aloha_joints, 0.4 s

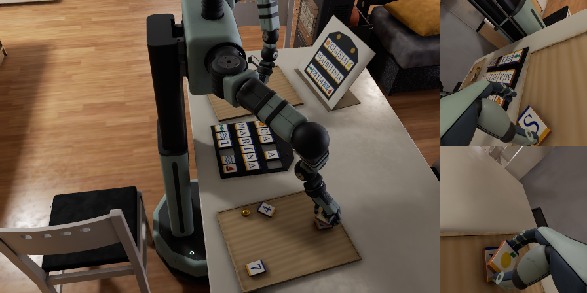R joints 93 61 29 111 31 55 -6, 373 -415 58, 0 -3 -100, 70 -71 2, 51, tips 13 8 104, 20 71 106, 5 71 106, -8 36 47. L joints 96 41 17 111 6 -19 -153, 261 213 52, -1 0 -100, 51 86 -1, 67, tips 13 1 105, 20 -79 106, 5 -79 105, -8 -34 55. Torso joints 823. Base. Camera -74 -1090 1170, 9 68 -73, 99 -13 0
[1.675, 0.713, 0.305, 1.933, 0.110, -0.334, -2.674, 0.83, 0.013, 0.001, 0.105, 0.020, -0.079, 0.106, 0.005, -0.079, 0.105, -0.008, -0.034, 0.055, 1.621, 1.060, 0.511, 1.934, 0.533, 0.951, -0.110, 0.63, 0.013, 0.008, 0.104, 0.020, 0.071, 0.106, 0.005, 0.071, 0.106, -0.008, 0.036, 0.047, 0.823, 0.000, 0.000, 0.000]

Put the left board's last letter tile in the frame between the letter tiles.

[1.660, 0.747, 0.313, 1.881, 0.090, -0.364, -2.641, 0.83, 0.013, 0.001, 0.105, 0.020, -0.079, 0.106, 0.005, -0.079, 0.105, -0.008, -0.034, 0.055, 1.478, 0.894, 0.557, 2.157, 0.510, 1.251, -0.176, 0.45, 0.013, 0.023, 0.103, 0.019, 0.064, 0.105, 0.005, 0.063, 0.104, -0.008, 0.036, 0.047, 0.823, 0.000, 0.000, 0.000]
